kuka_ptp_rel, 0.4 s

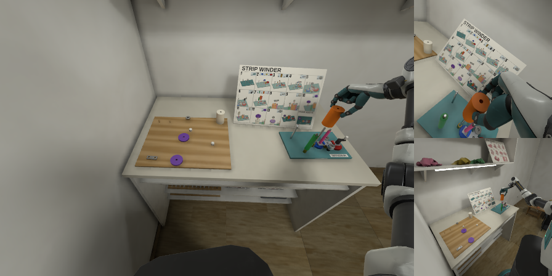R joints 55 56 60 69 -87 -24, 532 -591 228, 11 22 -97, 98 12 14, 25, tips 15 19 125, 15 73 125, 6 45 63, -11 42 56, -22 42 51. Torso joints 317. Base. Head -8 43. Camera 101 -18 598, 68 -10 -72, -14 -99 0

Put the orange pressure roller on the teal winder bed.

PTP_REL {A1 -1.47, A2 0.13, A3 -0.39, A4 1.06, A5 1.02, A6 -1.12}
GRIP(9.3)
